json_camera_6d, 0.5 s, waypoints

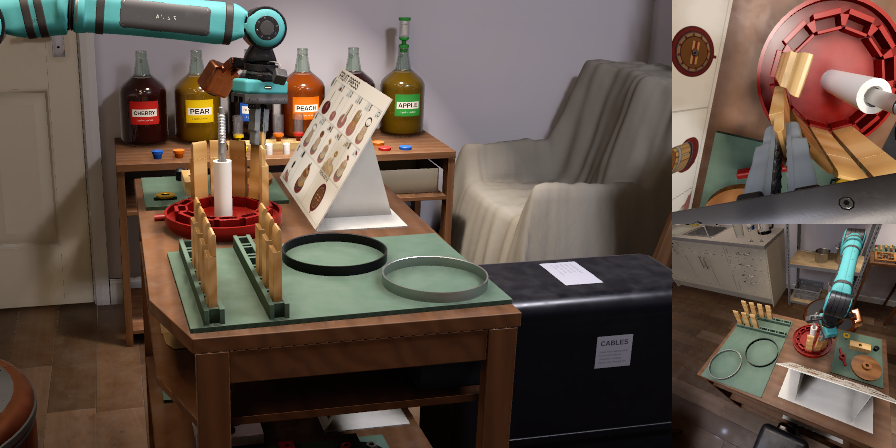R -160 -174 1979, -7 98 18, -72 8 -69, 7. Camera 594, 1 -95 -30
{"arm": {"position": [-0.160, -0.174, 1.979], "rotation": [0.690, 0.178, -0.701, -0.720, 0.081, -0.689], "gripper": 0.007}}

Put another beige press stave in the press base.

{"arm": {"position": [-0.163, -0.166, 1.974], "rotation": [0.684, 0.201, -0.701, -0.728, 0.137, -0.671], "gripper": 0.000}}
